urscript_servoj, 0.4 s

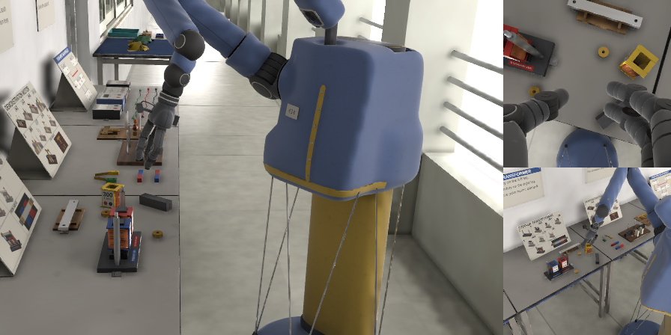R joints 137 34 -126 136 -68 3 -64, 620 -199 193, 32 -13 -94, -38 -92 -1, 46, tips 0 -35 177, 15 33 178, -15 34 178. Torso joints 627. Base. Camera 1590 1278 780, -65 -69 -33, -74 68 4
servoj([2.3853, 0.5913, -2.1996, 2.3736, -1.1855, 0.0512, -1.1089])
rq_move(179)
set_thumb([0.000, -0.035, 0.177])
set_index([0.015, 0.033, 0.178])
set_middle([-0.015, 0.034, 0.178])
set_torso([0.627])
set_base([0.000, 0.000, 0.0000])

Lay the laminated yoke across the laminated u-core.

servoj([2.3601, 0.5255, -2.2392, 2.4410, -1.2484, 0.0267, -0.7153])
set_middle([-0.015, 0.033, 0.178])
set_base([0.000, 0.000, 0.0001])
